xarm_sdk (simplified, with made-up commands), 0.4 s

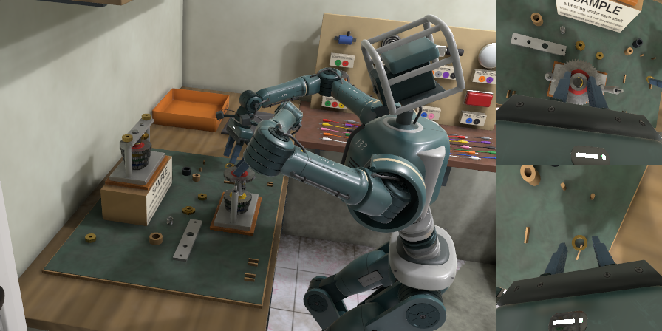R 549 -223 54, 23 17 -96, 61 -79 1, 48. L 435 73 177, 55 7 -83, 13 -99 0, 32. Base. Camera 134 1255 825, 20 -86 -46, -96 -27 8
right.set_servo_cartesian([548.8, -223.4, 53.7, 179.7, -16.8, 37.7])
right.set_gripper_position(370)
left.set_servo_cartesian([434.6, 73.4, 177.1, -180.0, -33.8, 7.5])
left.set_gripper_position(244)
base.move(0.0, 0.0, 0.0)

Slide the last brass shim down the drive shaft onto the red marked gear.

right.set_servo_cartesian([548.5, -223.4, 53.9, 179.6, -16.8, 37.7])
left.set_servo_cartesian([434.5, 74.0, 169.9, -180.0, -33.9, 7.6])
left.set_gripper_position(11)
